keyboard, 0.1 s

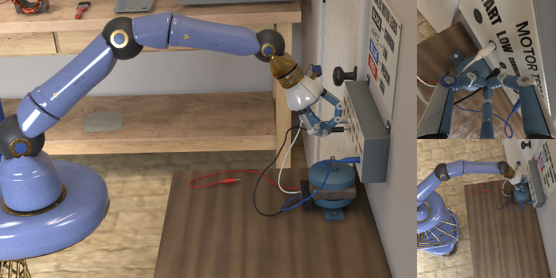R 246 700 1265, 56 82 -11, 34 -34 -88, 2, tips 0 -9 133, 8 4 129, -7 7 134. Base. Camera 885, -3 49 87, 100 6 0

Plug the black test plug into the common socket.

> d1 s1 x2
